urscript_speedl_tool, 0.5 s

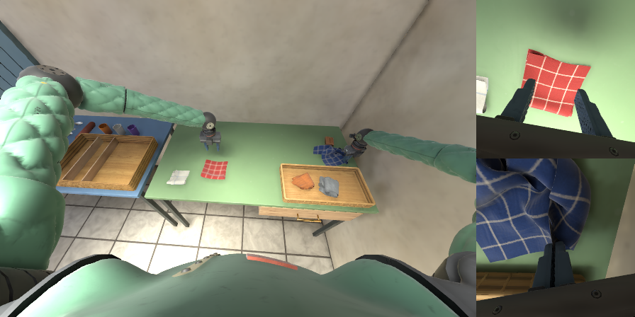R 695 825 621, 0 100 0, 98 0 18, 2. L -155 722 627, 0 100 0, 100 0 -5, 55. Base. Head 0 52. Camera 1666, 0 79 61, 100 0 0

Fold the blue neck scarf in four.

speedl(in_tool([0.011, -0.002, -0.038, 0.00, 0.00, 0.01]), a=5) # right
rq_move(255) # right
speedl(in_tool([0.000, 0.000, 0.000, 0.00, 0.00, 0.00]), a=5) # left
rq_move(128) # left
set_base([0.000, 0.000, 0.000])
set_head([0.00, 0.00])
